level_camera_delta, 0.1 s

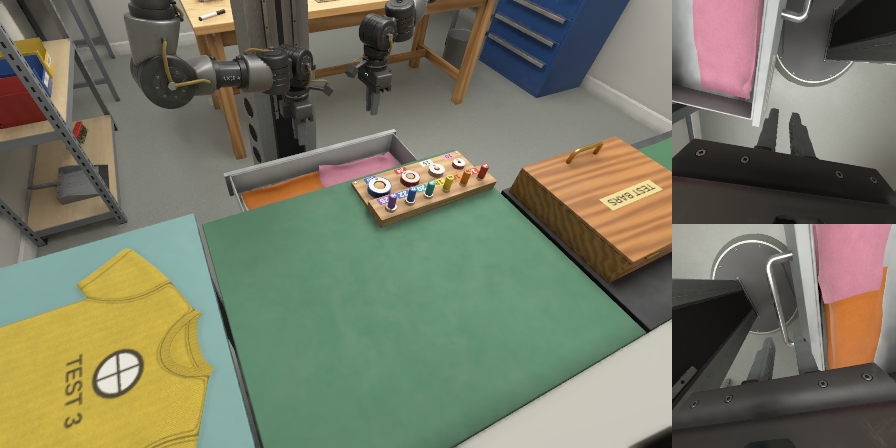R -87 611 837, 3 100 -7, 42 -7 -91, 27. L 120 574 933, 3 100 -6, -41 6 91, 17. Base. Camera 1406, 2 76 65, 100 -2 0

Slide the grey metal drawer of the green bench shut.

R498531499501500500500 L500500500 B500500500
